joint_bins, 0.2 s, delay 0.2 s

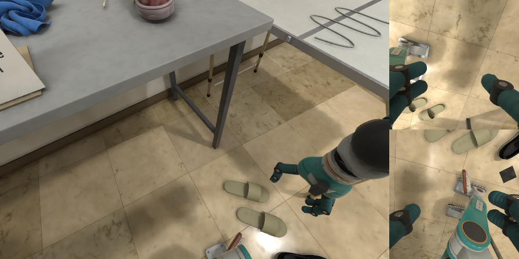R joints 23 65 -82 111 29 -44 -128, 160 -293 574, 0 10 -99, -93 -37 -4, 75, tips 0 -47 145, 12 45 147, -12 45 147. L joints 52 67 -102 117 39 -50 -79, 226 290 636, -1 0 -100, 96 29 -1, 60, tips 0 39 146, 12 -38 147, -12 -38 147. Torso joints 480. Base. Head -25 57. Camera 171 -30 1020, 49 -23 -84, -42 -91 0

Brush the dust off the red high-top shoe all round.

128 128 128 128 128 128 128 153 128 128 128 128 128 128 128 128 128 128 128 128 128 128 128 128 122 128 128 128 128 128 128 128 128 128 128 128 128 128 128 128
